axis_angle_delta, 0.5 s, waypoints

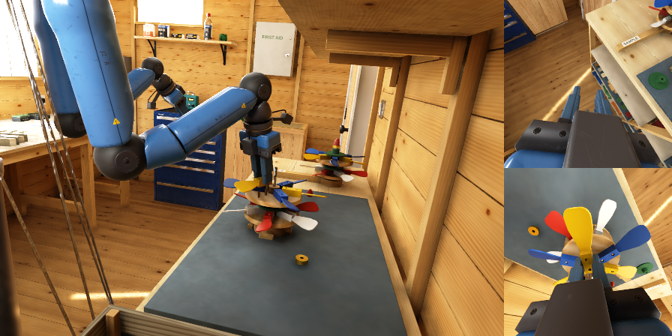R 488 -204 179, 24 6 -97, -25 97 0, 19. L 504 371 255, 64 23 -73, 15 -97 -18, 30. Base. Camera 16 -865 432, 53 80 -27, 84 -53 8

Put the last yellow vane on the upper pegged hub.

right position: 0.0 0.0 -1.8; rotation: 0.60 -0.80 0.11 0.7; gripper: 0.0
left position: 0.0 0.0 0.0
base: 0.0 0.0 0.0
